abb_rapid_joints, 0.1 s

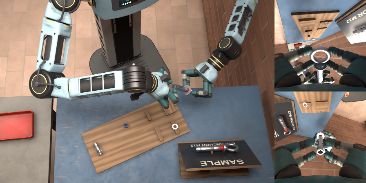R joints 54 40 -49 117 -99 82 69, 437 -38 233, 10 56 -82, -99 10 -5, 21, tips 19 -19 109, 19 18 109, -19 18 109, -19 -18 109. L joints 30 53 -54 113 96 -33 -153, 451 39 135, 27 -86 -44, 96 18 24, 33, tips 19 24 109, 19 -24 110, -19 -21 110, -19 21 109. Torso joints 701. Base. Camera 708 -297 1228, -30 15 -94, 44 90 0
T_ROB_R: MoveAbsJ [54.0,40.2,-48.7,117.0,-98.8,82.0,68.9], vmax, fine, tool0;
T_ROB_R: g_MoveTo 21.1;
T_ROB_R: Set_thumb [18.6,-18.9,108.8];
T_ROB_R: Set_index [18.6,18.4,109.2];
T_ROB_R: Set_middle [-18.6,18.1,108.6];
T_ROB_R: Set_ring [-18.6,-18.2,108.7];
T_ROB_L: MoveAbsJ [30.0,53.4,-53.7,113.1,96.4,-32.6,-153.0], vmax, fine, tool0;
T_ROB_L: g_MoveTo 32.7;
T_ROB_L: Set_thumb [18.7,24.5,109.4];
T_ROB_L: Set_index [18.6,-24.4,110.1];
T_ROB_L: Set_middle [-18.6,-21.3,110.0];
T_ROB_L: Set_ring [-18.6,20.7,108.8];
Set_torso [700.8];
Set_base [0.0,0.0,0.0];

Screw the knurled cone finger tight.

T_ROB_R: MoveAbsJ [56.3,39.4,-50.0,114.2,-97.8,81.5,31.1], vmax, fine, tool0;
T_ROB_R: g_MoveTo 21.5;
T_ROB_R: Set_thumb [18.6,-18.9,108.7];
T_ROB_R: Set_index [18.6,19.1,109.0];
T_ROB_R: Set_ring [-18.6,-18.1,108.5];
T_ROB_L: MoveAbsJ [30.0,53.6,-53.6,113.2,96.5,-32.6,-152.9], vmax, fine, tool0;
T_ROB_L: g_MoveTo 17.4;
T_ROB_L: Set_thumb [18.7,12.7,103.6];
T_ROB_L: Set_index [19.6,-5.4,97.1];
T_ROB_L: Set_middle [-16.6,-8.3,102.0];
T_ROB_L: Set_ring [-17.6,5.7,96.7];
Set_base [0.1,-0.2,0.0];
